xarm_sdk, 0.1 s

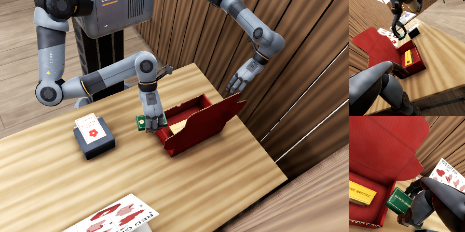R 476 -75 145, 0 -1 -100, 95 -31 0, 50, tips 17 14 124, 27 80 125, 6 81 124, -16 80 121. L 502 336 136, -1 1 -100, -21 98 1, 87, tips 17 5 124, 28 -98 125, 6 -99 124, -17 -99 121. Base. Camera 891 -428 1055, -36 40 -84, 56 81 14
right.set_servo_cartesian([476.4, -75.2, 145.0, 179.7, 0.6, 71.6])
right.set_gripper_position(441)
right.move_thumb(16.6, 14.1, 123.6)
right.move_index(26.6, 80.2, 124.7)
right.move_middle(5.6, 80.5, 124.4)
right.move_ring(-15.6, 80.3, 121.0)
left.set_servo_cartesian([502.4, 336.3, 136.0, 179.2, -0.3, -168.0])
left.set_gripper_position(774)
left.move_thumb(16.9, 5.3, 123.5)
left.move_index(28.3, -98.3, 124.7)
left.move_middle(5.6, -99.1, 124.4)
left.move_ring(-17.2, -98.7, 120.9)
base.move(0.0, 0.0, 0.0)

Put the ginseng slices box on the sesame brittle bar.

right.set_servo_cartesian([470.1, -23.2, 148.2, 179.8, -0.1, 75.1])
right.set_gripper_position(305)
right.move_thumb(18.2, 37.8, 119.2)
right.move_index(25.6, 65.8, 122.7)
right.move_middle(5.6, 73.6, 123.4)
right.move_ring(-15.6, 75.9, 120.5)
left.set_servo_cartesian([502.4, 336.5, 136.1, 179.3, -0.3, -168.0])
left.set_gripper_position(776)
left.move_thumb(17.0, 5.5, 123.3)
left.move_index(28.8, -98.4, 124.7)
left.move_middle(5.6, -99.8, 124.3)
left.move_ring(-17.2, -98.8, 120.7)
